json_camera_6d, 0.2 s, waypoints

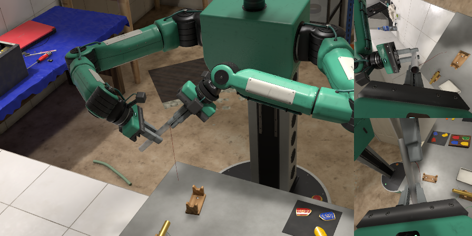R -58 55 1612, 72 48 50, 12 63 -77, 17. L -11 13 1559, -69 62 38, 71 67 20, 2. Camera 1210, -11 -80 -59
{"right": {"position": [-0.058, 0.055, 1.612], "rotation": [0.682, -0.614, -0.396, 0.119, 0.629, -0.768], "gripper": 0.017}, "left": {"position": [-0.011, 0.013, 1.559], "rotation": [0.126, -0.408, 0.904, 0.715, 0.669, 0.202], "gripper": 0.002}}

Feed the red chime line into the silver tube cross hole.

{"right": {"position": [-0.058, 0.055, 1.612], "rotation": [0.682, -0.614, -0.397, 0.119, 0.629, -0.768], "gripper": 0.000}, "left": {"position": [-0.011, 0.013, 1.559], "rotation": [0.126, -0.407, 0.905, 0.715, 0.669, 0.202], "gripper": 0.005}}
